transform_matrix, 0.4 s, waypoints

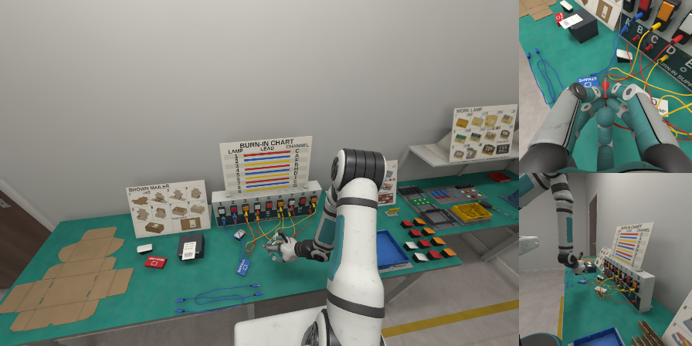R 472 47 164, 45 65 -61, 15 -73 -67, 15, tips 0 -17 147, 16 -5 147, 7 6 143, 12 -17 93, -7 -4 143. Base. Camera 26 172 1010, 76 -12 -64, -16 -99 0
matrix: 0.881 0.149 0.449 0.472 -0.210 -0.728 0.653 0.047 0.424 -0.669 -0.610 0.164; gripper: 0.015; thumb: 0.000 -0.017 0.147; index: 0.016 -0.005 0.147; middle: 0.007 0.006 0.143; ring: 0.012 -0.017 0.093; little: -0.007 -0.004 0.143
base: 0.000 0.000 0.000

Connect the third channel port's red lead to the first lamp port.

matrix: 0.696 -0.204 0.689 0.544 -0.518 -0.806 0.285 0.169 0.497 -0.555 -0.667 0.185; gripper: 0.000; thumb: 0.000 -0.017 0.146; middle: -0.002 -0.002 0.135; ring: 0.013 -0.017 0.093; little: 0.004 0.002 0.134
